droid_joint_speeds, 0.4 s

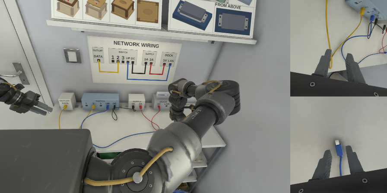R joints 107 57 -130 88 -69 -4 16, 513 -569 48, 6 -25 -97, -97 -24 1, 31. L joints 100 47 -102 124 -45 -5 -9, 506 141 159, 27 -55 -79, 1 -82 57, 31. Torso joints 685. Base. Camera -46 -238 654, 81 -15 -57, -11 -99 11

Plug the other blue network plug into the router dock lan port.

[-0.27, 0.02, 0.22, -0.10, 0.02, -0.11, -0.08, 0.72, 0.00, 0.00, 0.00, -0.01, 0.00, 0.00, 0.00, 0.72, 0.001, 0.000, 0.000, 0.000]
